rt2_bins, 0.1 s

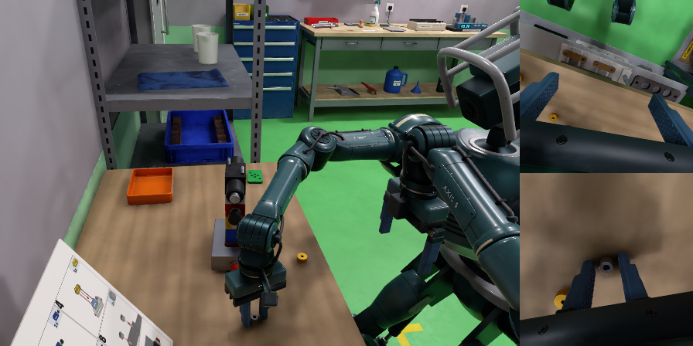R 557 31 15, 0 0 -100, 98 20 0, 30. L 290 94 188, 0 0 -100, 0 100 0, 110. Base. Camera 734 556 646, -28 -83 -48, -95 30 3

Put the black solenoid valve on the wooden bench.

0 128 128 134 129 127 127 186 128 128 128 128 128 128 0 128 128 128
